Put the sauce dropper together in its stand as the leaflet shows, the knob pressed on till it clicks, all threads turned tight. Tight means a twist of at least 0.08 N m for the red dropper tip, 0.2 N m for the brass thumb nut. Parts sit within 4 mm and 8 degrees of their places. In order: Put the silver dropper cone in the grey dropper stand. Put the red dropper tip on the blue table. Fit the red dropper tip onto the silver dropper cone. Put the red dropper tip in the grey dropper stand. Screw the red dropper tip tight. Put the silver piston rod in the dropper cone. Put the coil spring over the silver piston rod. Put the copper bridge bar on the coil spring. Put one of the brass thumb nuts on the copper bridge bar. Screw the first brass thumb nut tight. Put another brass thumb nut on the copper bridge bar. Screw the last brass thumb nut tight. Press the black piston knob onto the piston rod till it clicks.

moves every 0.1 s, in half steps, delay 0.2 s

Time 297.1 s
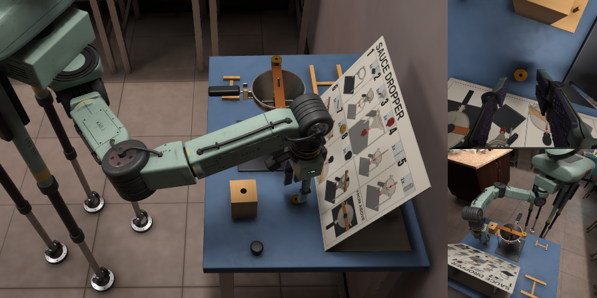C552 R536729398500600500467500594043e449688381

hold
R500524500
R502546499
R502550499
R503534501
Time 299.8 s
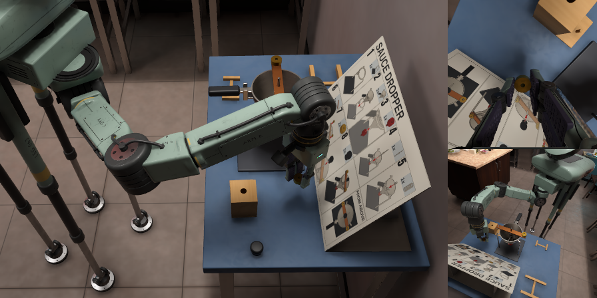C552 R537716401501600499428501570023e452681386

R504430518496426499500e513466525
R503430520497426499500e511464526
R502428518497424499500e514468527
R503430520497426499500e514470529
R499432522497426499500e505460528
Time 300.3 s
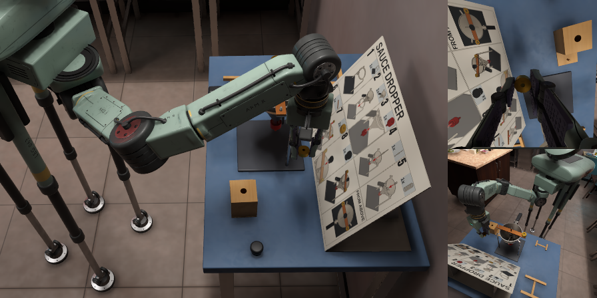C552 R537696406503600498400503508023e456673392

R485444530498426501500e493456522
R469454538499426503500e479458512
R450470551499426504500e468466498
R437482557503428508500e465474491
R442492552503444508500e471484489
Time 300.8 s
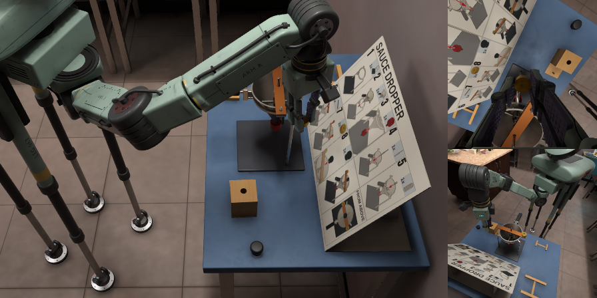C552 R533681414504600498419502442023e453662396

R456498538502462506500e480492490
R477502519501482504500e492498494
R491502505
hold
hold
